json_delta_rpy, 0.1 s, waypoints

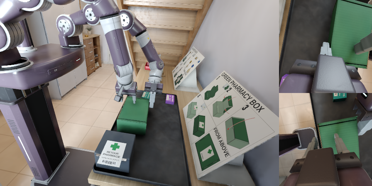R 423 37 91, 1 43 -90, 100 2 2, 59. L 548 52 63, 0 -57 -82, -100 -1 0, 0. Base. Camera 553 -575 475, -10 87 -48, 99 15 6

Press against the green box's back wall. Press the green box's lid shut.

{"right": {"position": {"x": 0.0, "y": 0.0, "z": -0.9}, "rotation": {"roll": 0.0, "pitch": -0.3, "yaw": -0.1}, "grip": 0.63}, "left": {"position": {"x": 0.4, "y": 0.0, "z": 0.2}, "rotation": {"roll": -0.2, "pitch": 0.1, "yaw": -0.2}}, "base": {"forward": -0.1, "left": 0.0, "turn_left": 0.0}}
